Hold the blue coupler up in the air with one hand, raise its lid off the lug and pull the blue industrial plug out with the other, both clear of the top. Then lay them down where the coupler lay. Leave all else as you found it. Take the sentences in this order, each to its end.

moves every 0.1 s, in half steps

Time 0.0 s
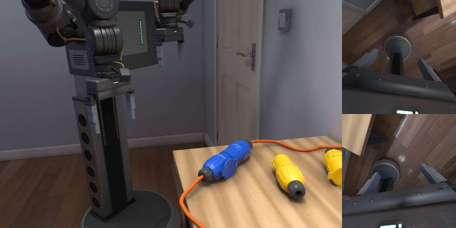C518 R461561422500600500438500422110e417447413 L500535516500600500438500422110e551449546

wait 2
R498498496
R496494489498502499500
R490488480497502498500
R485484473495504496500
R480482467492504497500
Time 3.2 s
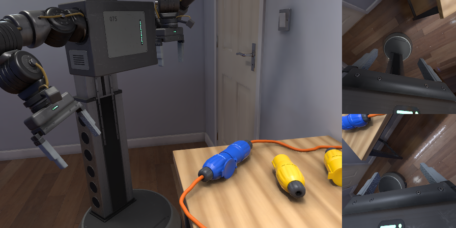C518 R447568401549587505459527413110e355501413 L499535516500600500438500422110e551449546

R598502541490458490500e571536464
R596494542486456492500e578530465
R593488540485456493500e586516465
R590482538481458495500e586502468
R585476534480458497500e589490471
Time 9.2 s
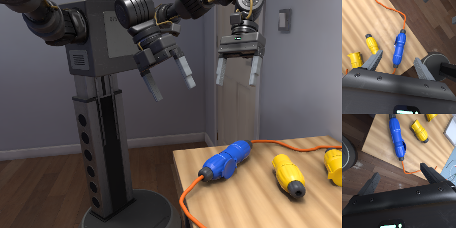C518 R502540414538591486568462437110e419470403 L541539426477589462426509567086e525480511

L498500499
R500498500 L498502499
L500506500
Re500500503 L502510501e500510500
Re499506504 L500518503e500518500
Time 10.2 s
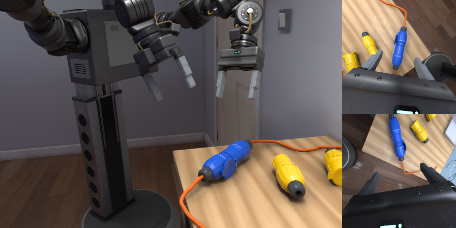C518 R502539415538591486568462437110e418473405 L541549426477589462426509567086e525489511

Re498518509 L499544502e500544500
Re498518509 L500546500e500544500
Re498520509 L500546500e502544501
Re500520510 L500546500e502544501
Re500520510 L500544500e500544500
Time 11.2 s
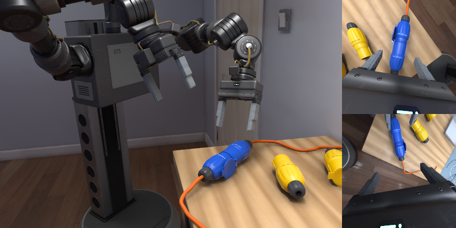C518 R502539414538591486568462437110e417483410 L541570426477589462426509567086e525510511

R500500500e502512507 L500522500e500522500
Re502508504 L500516500e500516500
L499510502
L500504500
hold
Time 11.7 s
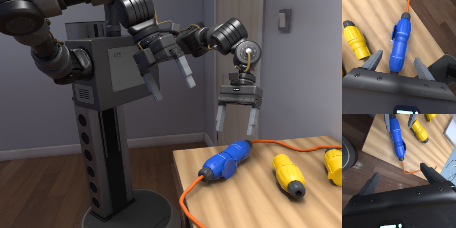C518 R502539414538591486568462437110e417485411 L541573426477589462426509567086e525513511

hold
hold
L495516493500500500490e499508502
L490534487e501518498
L487554485e506526499
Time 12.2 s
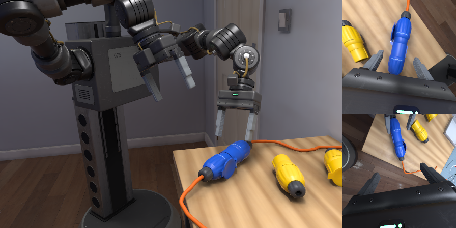C518 R502540414538591486568462437110e417485411 L539577424477590462427509567076e525515510

L490562484e510528500
L491562485e504532498
L491556485e497534495
L490542487500502500500e492528494
L493530489e495520496
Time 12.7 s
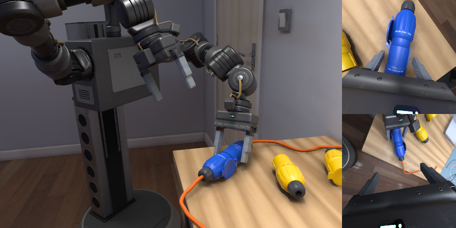C518 R502540414538591486568462437110e417485411 L537590421476590463427509568076e525523509

L497514495e497510498
hold
hold
L500500500500500500460
L500500500500500500460
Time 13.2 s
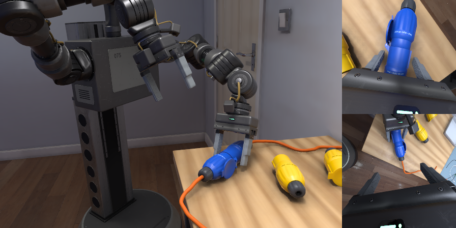C518 R502540414538591486568462437110e417485411 L536591420476590463427509568072e524524509

L500500500500500500460
L500500500500500500460
L500500500500500500460
L500500500500500500490
L500500500500500500490
L500500500500500500490
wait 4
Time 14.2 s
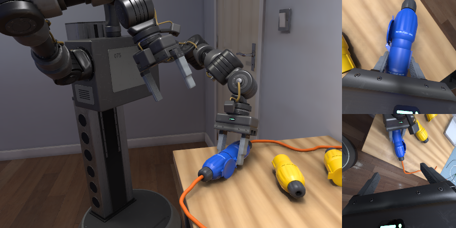C518 R502540414538591486568462437110e417485411 L536592420476590463427509568052e524525509

R508498503500500500460 L500482500498500499500
R515496507500500503460e514484511 L501462498497500498500
R527496511502498504460e527472521 L503434502495500496500
R538494517503498505464e536464528 L507416511497498495500
R548494523505498509500e553460539 L515406520494496488500
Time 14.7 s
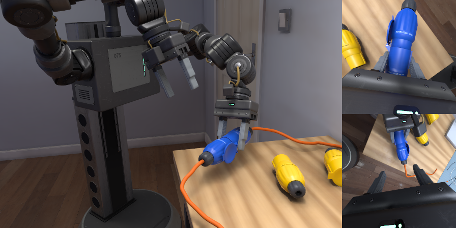C518 R508539416535593488570465437068e422481414 L537579421480590461427513567052e527516511

R557492524507498511500e567454550 L520406526490496480500
R563492527509498512500e576454559 L527410531485496473500
R563490527509498512500e578466559 L527416534485498470500
R556492523507498511500 L523426533487498475500
R546494519505498507500 L517438526490498480500
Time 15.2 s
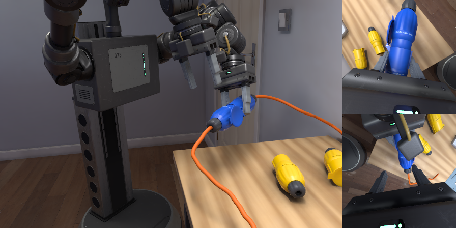C518 R522537422526596495574477437067e440472427 L543559429500587451430535562052e538495525

R533496510503498505500 L512454517494498488500
R522498507 L507468511496498492500
R512498504 L503480505
hold
hold
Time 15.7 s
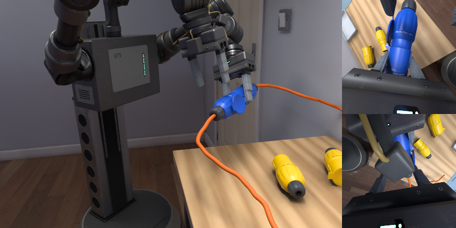C518 R527537424524597496575479437067e447472432 L545553430505586449431540561052e540489529

hold
hold
hold
hold
hold
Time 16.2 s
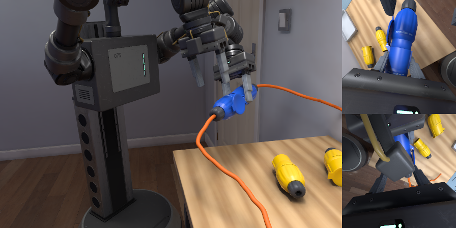C518 R527537424524597496575479437067e447472432 L545553430505586449431540561052e539489529

hold
hold
hold
hold
hold
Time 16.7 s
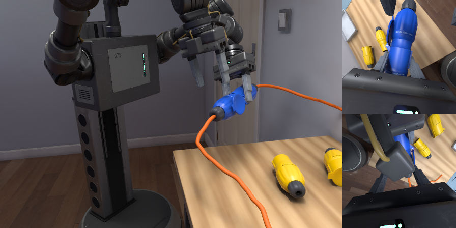C518 R527537424524597496575479437067e447472432 L545553430505586449431540561052e539489529

hold
hold
hold
hold
hold
R499502502
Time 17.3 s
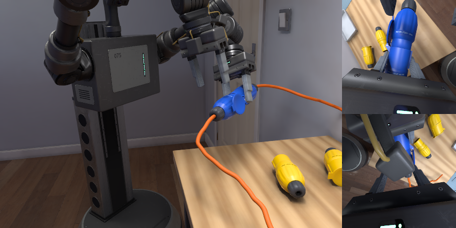C518 R527537424524597496575479437067e447472432 L545553430505586449431540561052e539489529

R502516501
R506532502
R506540502
R506536502
R506524499
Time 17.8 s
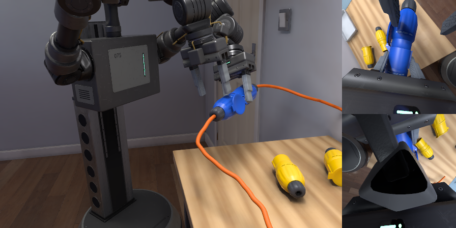C518 R528544424524597496575479437067e448475429 L545554430505586449431540561052e539489529

R508514496499500502500
R511508493
R512506494500500500500
R514506495502504491500
R515508494505510484500
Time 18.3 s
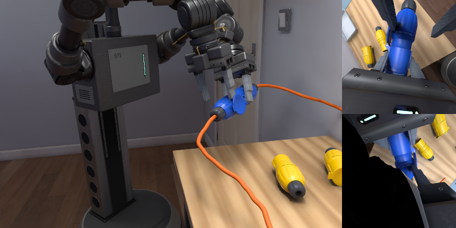C518 R531546423525597496574478436067e450478429 L545554430505586449431540560052e539489529

R518512494509514479500 L496496499498502499500
R522518492513516480500
R523522493516518480500
R524524496516516480500
R520524498513514480500
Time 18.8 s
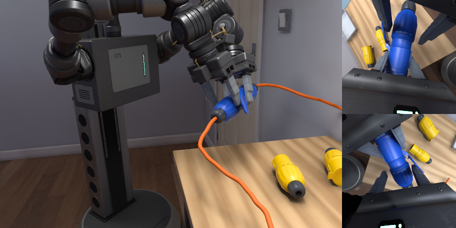C518 R536551421541591501560474425067e444486419 L545554430505586450431540560052e539489528

R517522498512512481500
R514520498510510485500e482526478
R510518497506506489500
R506512499
hold
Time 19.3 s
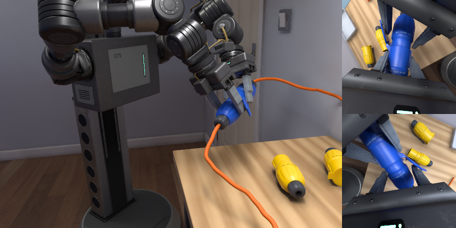C518 R538555420551586504552473419067e440492414 L545554430506586450431540560053e539490528

hold
R502500501500500500460
R500500500500500500460
R500500500500500500460
R500500503500500500490
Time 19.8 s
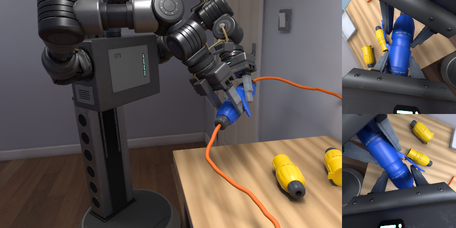C518 R539555420552585504551472419060e440492414 L545554430505586450431540560053e539489529

R500500503500498500490
R500500503500498500490
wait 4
R495502496
R490504490 L499494502
R487506485
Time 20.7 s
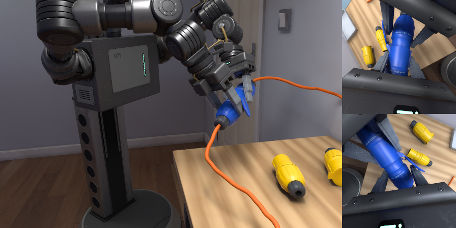C518 R538555420553585504551472419060e439493413 L545554430505586449431540560053e539490528

R483508479 L502494507
R481508475
R481510470 L510494513
R479510468
R480510467 L515492517
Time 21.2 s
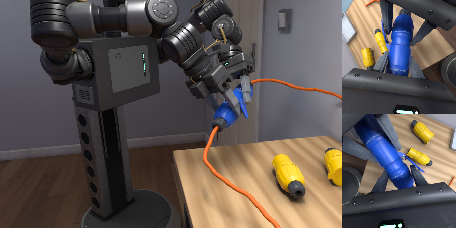C518 R536556418553584506554472420060e437494412 L543554429503586448432540562054e539490528

R480510467
R479510466 L520492520
R477512464
R477510461
R475512460 L524492524
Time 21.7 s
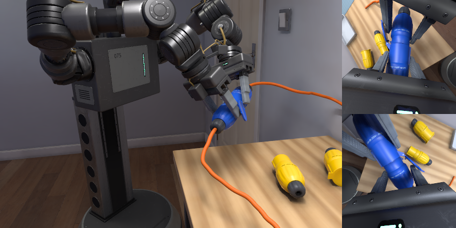C518 R535556416554584508555472421060e435495411 L542554429502585448433540562054e539490528

R473512456 L526490525
R470514451 L527490527
R465516444 L531490529
R461518436 L529490531
R458516434 L528490529
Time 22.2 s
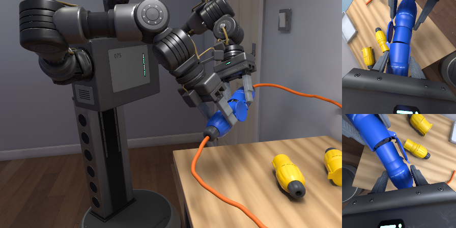C518 R530559408552585505552473419060e431497409 L546553431505585448431540560054e541489530

R471504459 L503494512
R474506462e478500493 L502498507
R479508468 L503500505
R486504476
R491502488 L502500504
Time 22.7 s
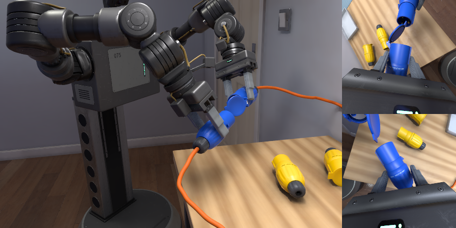C518 R524561399552585504552472419060e426497407 L547553433505586449431540560053e542488532

hold
hold
hold
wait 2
R500496503
hold
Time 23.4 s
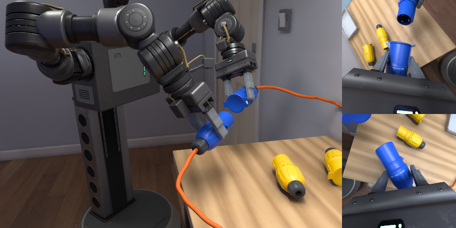C518 R524561399552585504552473419060e426498407 L547553433505586449431540560053e542488532

hold
hold
R504508501501500506500 L500516500502502501500
R507522501503502512500 L498534496505504507500
R514540498507502526500 L498558493510508516500
R517552498512502540500 L497572490514512524500
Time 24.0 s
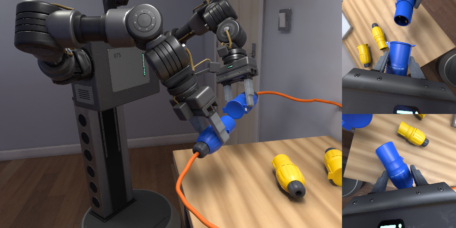C518 R525565399545589506553479418060e433498409 L546558433500588452430534563053e542493529

R520560498513504548500 L496586489517516526500
R520564500513506548500 L495588491517516526500
R517564501509504537500 L493584492514514521500e461578446
R513562500505502527500 L494580495510510516500e466572458
R506556499 L495570496e481558475
